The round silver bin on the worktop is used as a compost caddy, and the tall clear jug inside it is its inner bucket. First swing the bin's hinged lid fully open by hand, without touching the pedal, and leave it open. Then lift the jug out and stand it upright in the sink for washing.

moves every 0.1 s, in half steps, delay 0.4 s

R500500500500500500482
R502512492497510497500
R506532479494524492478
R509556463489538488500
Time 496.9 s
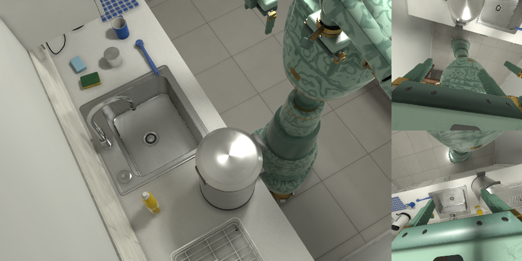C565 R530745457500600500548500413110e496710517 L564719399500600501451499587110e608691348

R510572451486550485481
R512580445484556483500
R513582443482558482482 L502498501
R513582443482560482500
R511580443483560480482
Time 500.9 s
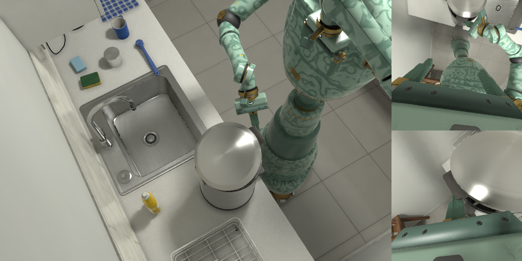C565 R529808386521571433402518488000e508788492 L564719399500600501451499587110e608690348

R437418452490518526500e480434463
R429428450490518526500e481428467
R424436448490518528500e482418470
R418444446490518528500e486412471
R420454447490518526500e495420469
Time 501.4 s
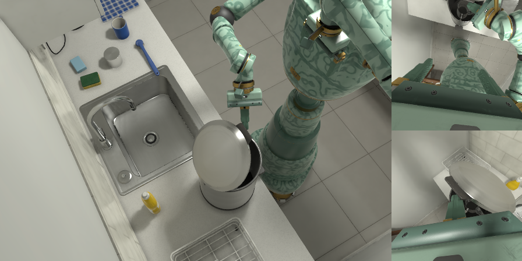C565 R515784376498568427400499501000e501773482 L564719399500600501451499587110e608691348

R427462451491516524500e505444468
R435470458492514521500e509454469
R442478464493512517500e510458474
R448484470495510515500e512468472
R455490476496508513500e513482479
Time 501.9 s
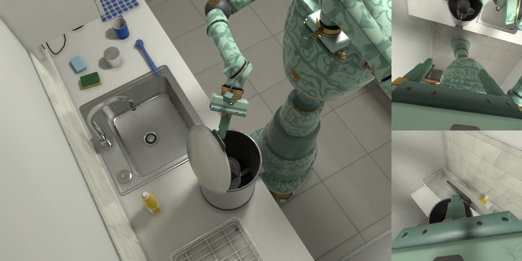C565 R493770362471558424405476518000e499752474 L563719399500600501451500587110e608691348

R464496479496506507500e511484483
R468496482e510486486
R473498486
R476498489
R483500493
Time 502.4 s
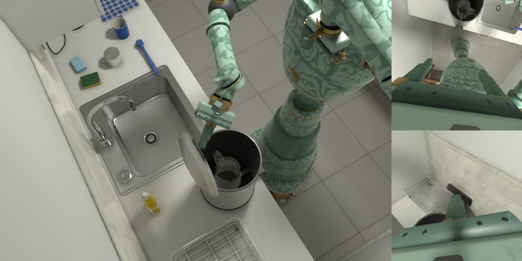C565 R480766354457550425410465528000e502744467 L563719398500600501451499587110e608690348

hold
hold
hold
hold
hold
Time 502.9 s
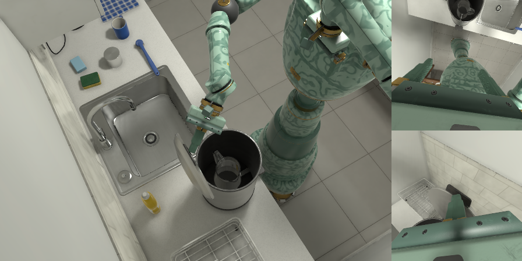C565 R474766351457550425410465528000e504744465 L563719398500600501451499587110e608690348

R502498499
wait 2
R505502504502500501500
R526512512510500495500
R552524522519498485500
R574540532530498477500
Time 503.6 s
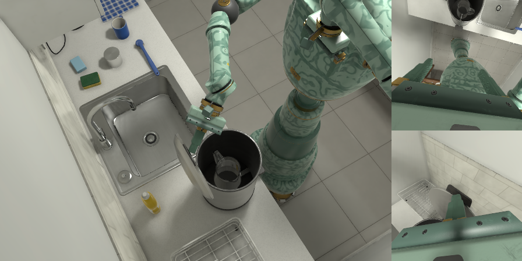C565 R475766351457550425410465528000e504744464 L564719398500600501451499587110e608690348

R588554541537496473537
R588568541543496469500
R579584536545496467540
R562596529545496467540
R543600525543496469540
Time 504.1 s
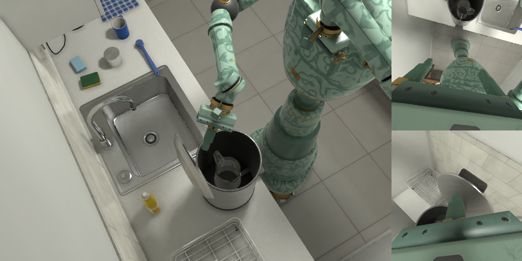C565 R489774357467570436405474520000e504740465 L564719398500600501451499587110e608690348

R526582518533496474540
R514560510522498483530
R505532506511500493500
hold
R501498502
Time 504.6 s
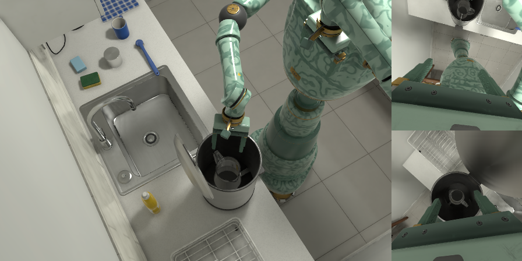C565 R504798364494594466401497511108e512745455 L564719398500600501451499587110e608690348

R501498502500500500500
hold
R500504500e501504498 L500506500e500508500
R500516500e501512498 L502518501e500520500
R500528500e501524498 L502530501e498532499
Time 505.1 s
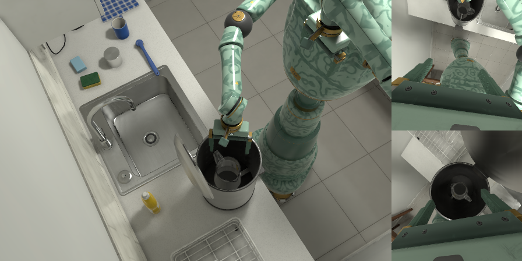C565 R505802365497596471401500510110e514747453 L564719399500600501451499587110e608690348

R500540500e501532498 L501538502e496540499
R500550500e501538498 L499548502e495546496
R499548502e501538498 L500548500e497546497
R499540502e500538500 L500542500e499544498
R502538501e500536500 L502540501e500542500
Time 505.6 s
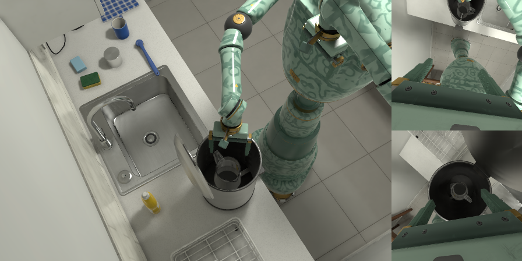C565 R505808365497596471401500510110e515751453 L564725399500600501451499587110e607697348

R502540501e501538498 L501540502e500542500
R502540501e501538498 L501540502e500542500
R499540502e500538500 L500540500e498542499
R499542502e500538500 L500542500e498542499
R499540502e500538500 L500540500e498542499
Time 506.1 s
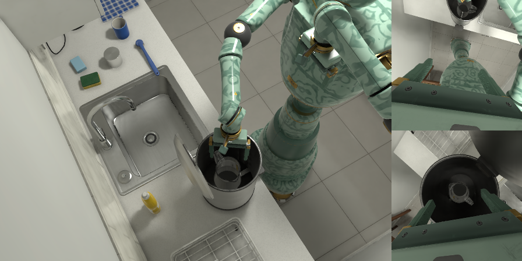C565 R505820365497596471401500510110e515762452 L564737398500600501451499587110e607709347

R500538500e500538500 L502538501e500540500
R500538500e501538498 L501538502e498540499
R502538501e498536499 L501540502e498540499
R502538501e498536499 L500540500e498540499
R499538502e498534499 L500538500e498540499
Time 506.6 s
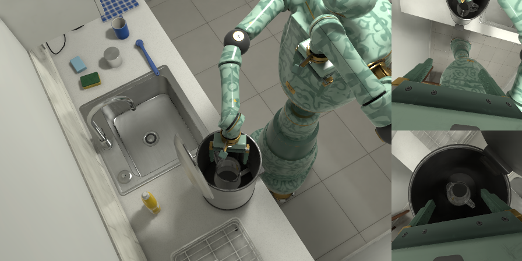C565 R505832365497596471401500510110e514772453 L564749398500600501451499587110e606720347

R499532502e498530499 L502532501e499536502
R502522501e496524499 L501522502e501528504
Le501514504
hold
hold
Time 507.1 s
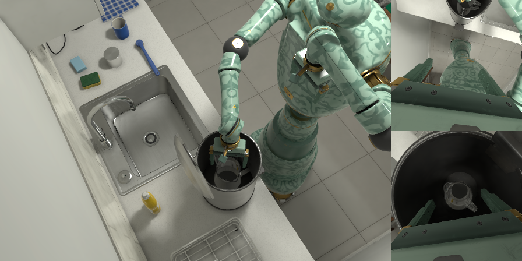C565 R505842365497596471401500511110e513781452 L564759398500600501451499587110e606731347

hold
hold
R502522501
R501546502
R501558502
R502560501
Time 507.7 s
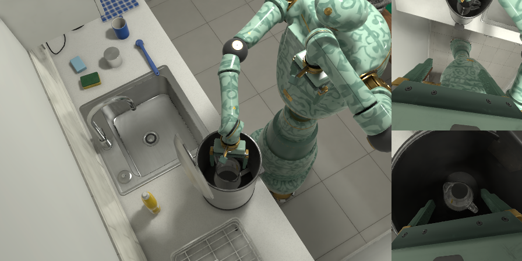C565 R505843365497596471401500510110e513783453 L564760399500600501451499587110e606732347

R502556501
R502552501
R502550501
R502548501
R499544502
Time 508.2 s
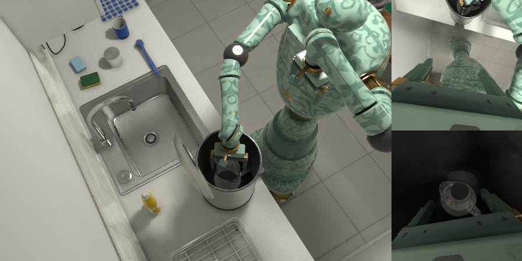C565 R505856365497596471401500511110e515791452 L563760399500600501451499587110e606732347

R499536502
R502520501
hold
hold
R499498502502498501460
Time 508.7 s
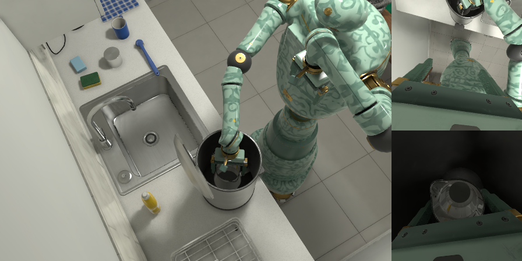C565 R505869365497596471401500511110e519799450 L564760399500600501451499587110e606732347

R499500502502500501460
R500500500500500500460
R502500501500500500490
R502500499499500502490
R502500499499500502490
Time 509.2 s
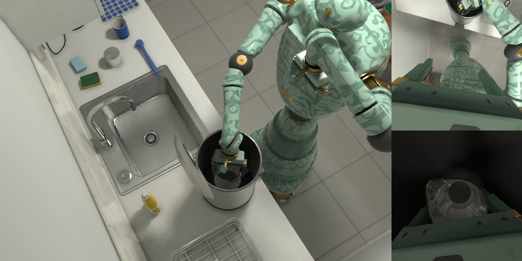C565 R505871365497596471400500510098e519800450 L563760399500600501451499587110e606732347

R500500500
hold
hold
hold
hold
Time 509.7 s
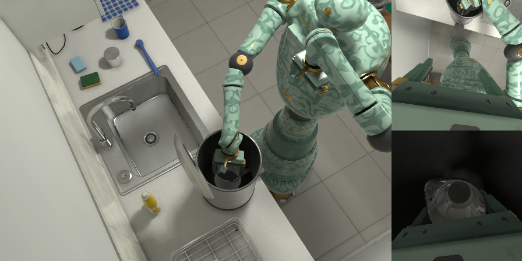C565 R505871365497596471401500510099e519800450 L563760399500600501451499587110e606733347

R503476497
R504450495
R502418494
R503392497
R506380500
R505380504
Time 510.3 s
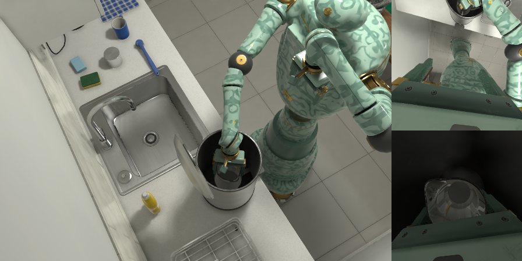C565 R505867365497596471401500510099e518797450 L563760398500600501451499587110e606733347

R505380504
R505380504
R505380506
R507380506
R506380508
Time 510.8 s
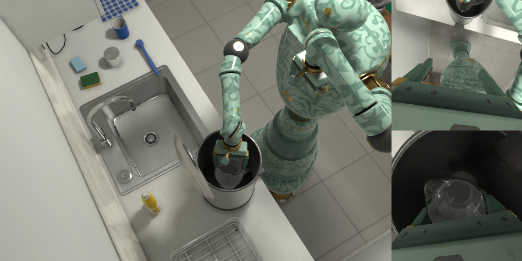C565 R507838364497596471401500510099e514779452 L563760398500600501451499587110e606733347

R508380509
R509380511500502500500
R508380515
R501384523
R488392532
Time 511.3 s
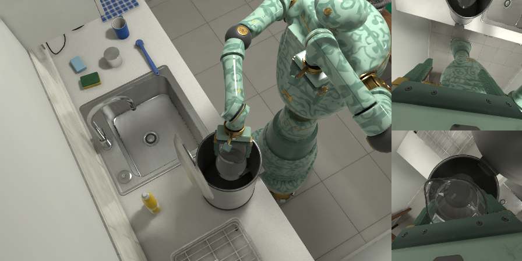C565 R508807366498596471400500510099e516762453 L563760398500600501451499587110e606733347

R460424551499502502500
R432458568499506502500
R417484578500508500500
R412494580502508501500
R412500578502506501500
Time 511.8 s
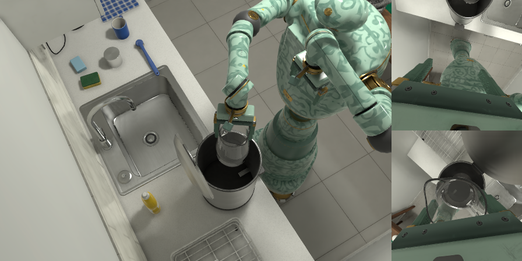C565 R507780373497596472401500510099e520748458 L564760398500600501451499587110e606732347

R417500578502506501500
R417500578502506501500
R417500578502506501500
R415500577500506500500
R415502577500506500500
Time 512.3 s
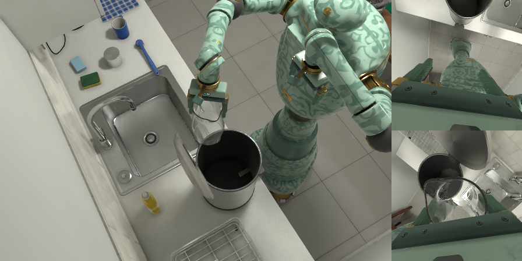C565 R484780394495596473401500516099e506746476 L563760399500600501451499587110e606733347

R417510576502506501500
R422520575502508501500
R428536568502508499500
R434554562502508499500
R447574551502508501500
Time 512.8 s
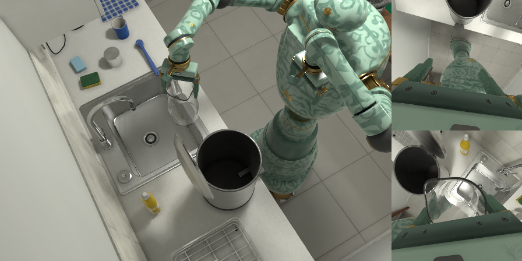C565 R461782414494596474402500521099e499749489 L563760399500600501451499587110e606733347

R461588541502508501500
R477598527502506499500
R490602514502506499500
R500604506502506499500
R503604503502506501500
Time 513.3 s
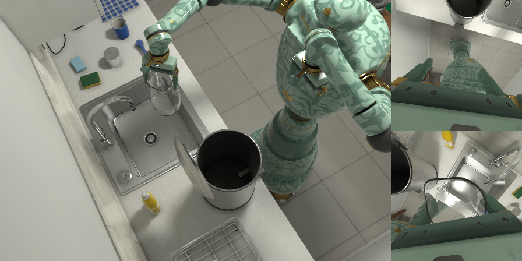C565 R444800429493597475404500529099e493759498 L563760399500600501451499587110e606733347

R506604502502504501500
R505604504502504499500
R505606504502506499500
R504606501502506501500
R504604501502506501500
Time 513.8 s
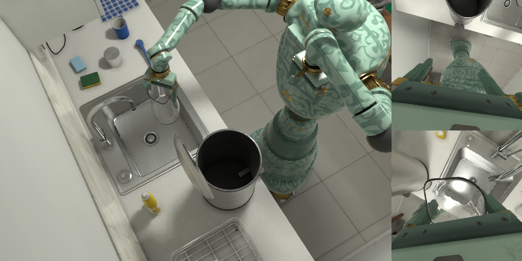C565 R442830431492597477406500534099e489774502 L563760399500600501451499587110e606733347

R504604501
R506604502502504501500
R504604501502506501500
R503596503502506501500
R503586503502504501500
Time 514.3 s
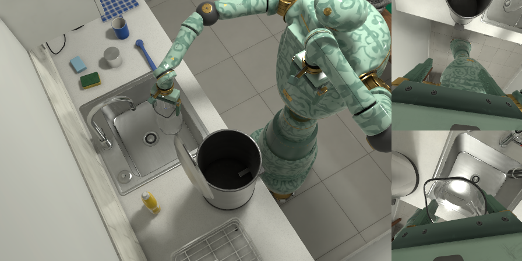C565 R442861432491597479408500539099e489790499 L563760399500600501451499587110e606732347

R504564501502504501500
R504540501
R502514501
R500500500
hold
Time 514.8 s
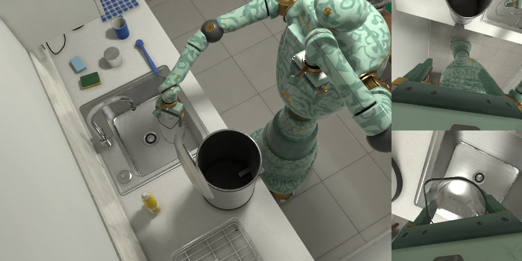C565 R442887432490597480410500543099e494806491 L563760399500600501451499587110e606732347

hold
hold
hold
hold
R499492502
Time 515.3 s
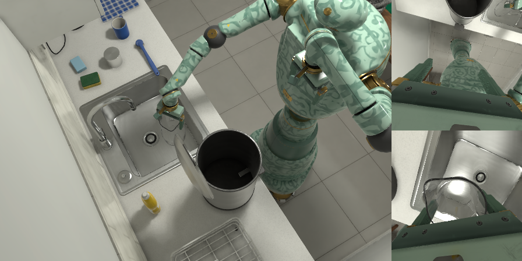C565 R442890432490597480410500543099e496808489 L563760399500600501451499587110e606732347

hold
R502492501
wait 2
R502498501 L504502501
R502510501e498514499 L502514501e498516499
R502526501e498530501 L502530499e498534499
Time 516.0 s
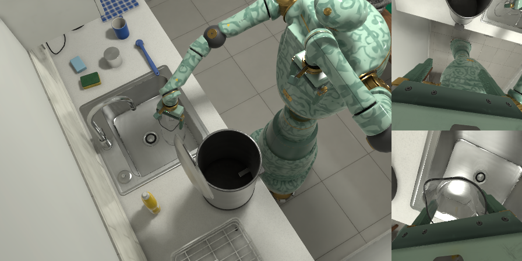C565 R442890432490597480410500543099e495808489 L563760399500600501451499587110e606733347

R502540501e496542501 L502544499e497544497
R500544500e499544498 L502550501e495548494
R500540500e496540499 L502546501e495544496
R502532501e493536504 L504538501e496542499
R502528501502500501500e491532508 L504536501e496538499
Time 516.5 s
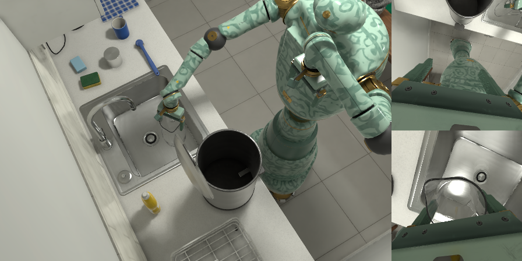C565 R442897432490598480410500543099e495814489 L563766398500600501451499587110e605739347

R501530502e492534506 L504538501e496540499
R500534500e492536506 L502540501e497540497
R500534500e489536507 L502538501e496542499
R502526501500500500500e485532514 L504532501e496540501
R502512501e485520516 L506520502e499528502
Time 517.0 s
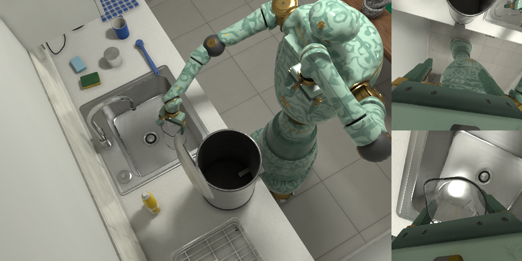C565 R442908432490598481410499543099e494825489 L563778398500600501451500587110e604750346

L505506504
hold
hold
hold
hold
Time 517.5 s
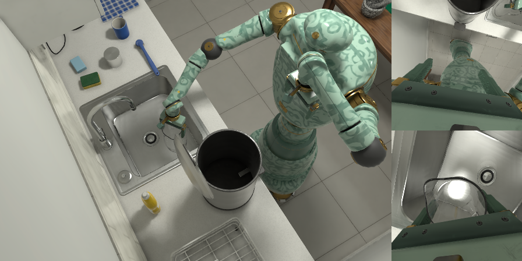C565 R442915432490598480410500543099e492833492 L563785398500600501451499587110e604758346

R501496502
R501500502
R502504501500500500500
R502506501
R502506501499500502500
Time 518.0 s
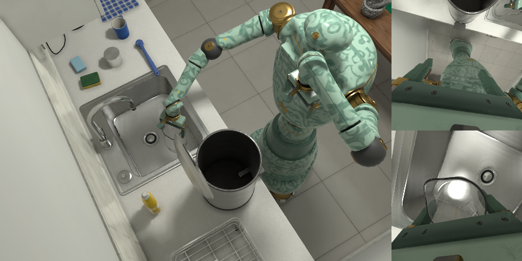C565 R442915432490598480410500543099e492833492 L563785399500600501451499587110e604758346

R500504500
R502504501498500499500
R502504501
R502506501
R502494501
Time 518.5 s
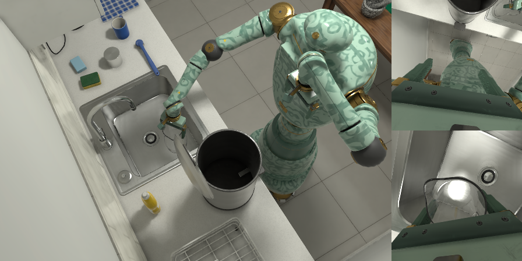C565 R441918432490597480410499544099e493835491 L563785399500600501451499587110e604758346

hold
hold
hold
hold
hold
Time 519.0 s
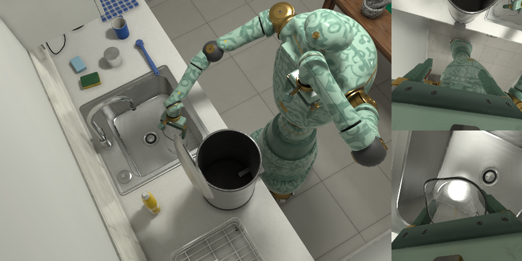C565 R442919432490597479410501544099e493836491 L563785399500600501451499587110e604758346

hold
hold
R500502500500500500511
hold
hold
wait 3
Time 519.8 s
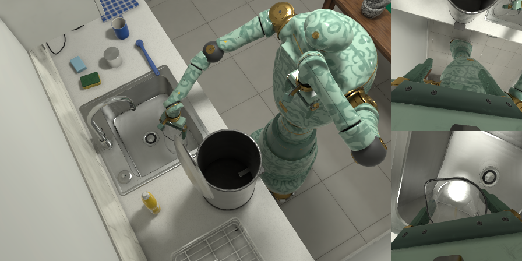C565 R442919432491597478410501543110e493836490 L564785399500600501451499587110e604758346

R502494501
R502478501
R499458502
R502440501
R504428501
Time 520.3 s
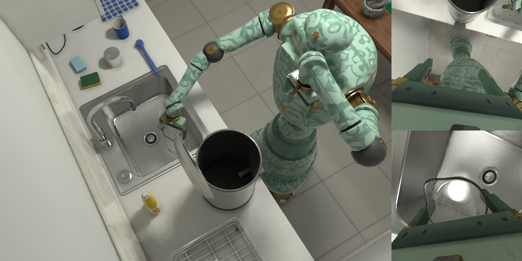C565 R442919432490597479410501544110e493836490 L564785399500600501451499587110e604758346

R511418505
R520414510
R525416514
R525422514
R519440512
